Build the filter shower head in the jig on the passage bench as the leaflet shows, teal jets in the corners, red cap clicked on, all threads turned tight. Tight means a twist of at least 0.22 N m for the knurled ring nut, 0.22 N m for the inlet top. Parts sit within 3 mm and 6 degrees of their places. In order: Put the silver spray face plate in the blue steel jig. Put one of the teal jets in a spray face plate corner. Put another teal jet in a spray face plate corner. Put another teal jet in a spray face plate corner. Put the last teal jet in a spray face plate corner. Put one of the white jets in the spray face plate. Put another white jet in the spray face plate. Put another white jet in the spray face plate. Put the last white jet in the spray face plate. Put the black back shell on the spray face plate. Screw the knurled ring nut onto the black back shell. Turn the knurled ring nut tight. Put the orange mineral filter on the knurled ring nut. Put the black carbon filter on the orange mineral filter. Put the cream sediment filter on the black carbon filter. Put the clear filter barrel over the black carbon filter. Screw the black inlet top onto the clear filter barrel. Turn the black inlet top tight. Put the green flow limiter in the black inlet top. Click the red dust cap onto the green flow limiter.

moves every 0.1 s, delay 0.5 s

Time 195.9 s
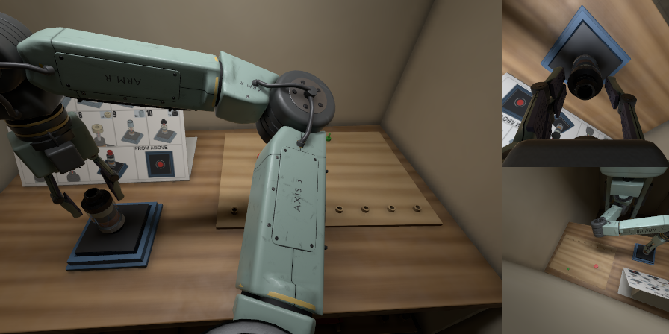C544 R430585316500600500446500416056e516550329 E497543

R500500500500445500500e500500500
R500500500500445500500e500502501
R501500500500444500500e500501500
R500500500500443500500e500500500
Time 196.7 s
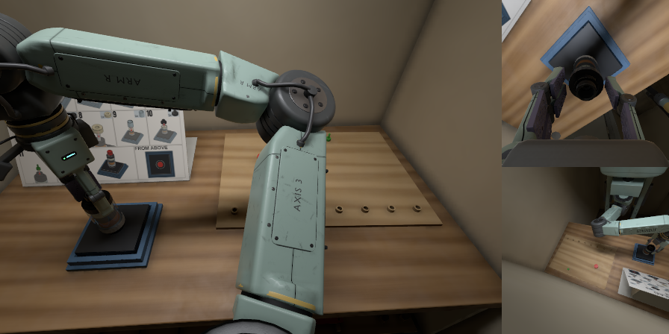C544 R430585316500600500590500456056e516550329 E497543

R500500500500473500500e502493497
R500500500
hold
R500500500500500500500
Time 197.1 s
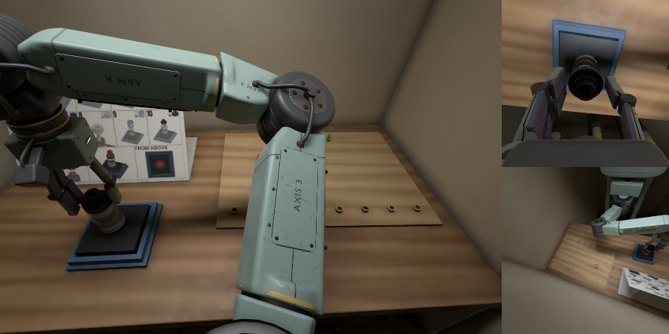C544 R430585316500600500593500538056e516550329 E497543

R500500500
R500500500500500500481
hold
hold
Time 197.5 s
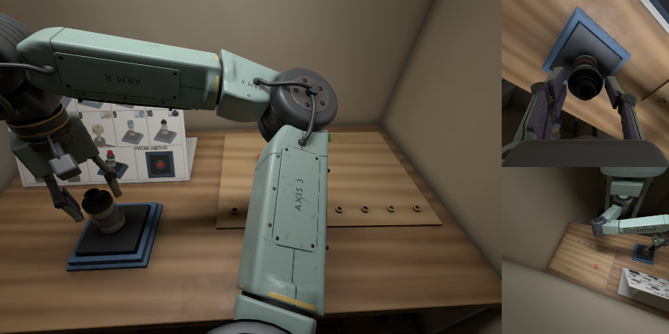C544 R430585316500600500576500565056e516549329 E497543

hold
hold
hold
hold
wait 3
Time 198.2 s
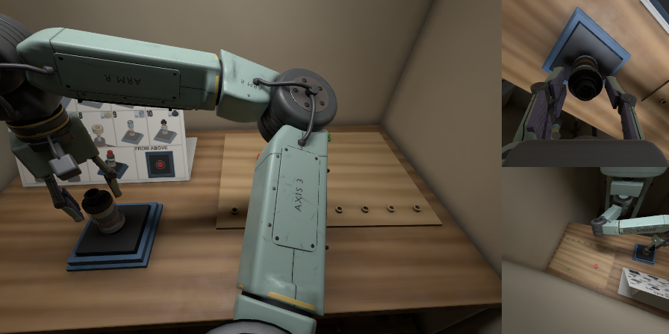C544 R430585316500600500576500565056e516549329 E497543

R500500500500502500500
R500500500500516500500
R500500500500533500500
R500500500500546500500
